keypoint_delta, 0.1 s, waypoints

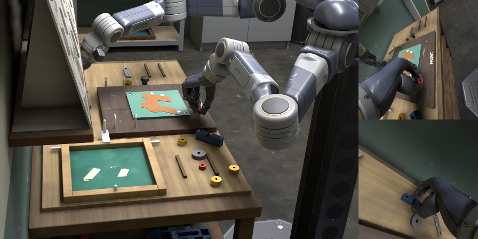R -283 671 1400, 0 100 0, -99 0 -17, 32, tips 15 23 124, 24 70 125, 6 70 125, -10 40 66, -22 39 60. L 93 668 1382, 1 100 1, 67 0 -74, 11, tips 15 -32 124, 24 -58 126, 6 -57 125, -10 -41 60, -21 -40 54. Base. Camera 727, 2 46 89, 100 -5 0

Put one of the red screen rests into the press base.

R500511501504501499496501498t500500500i500500500m500499500r500500500l500500500 L497511497495499510510499494t501496499i499504499m500501499r500500500l500500500 B500500500
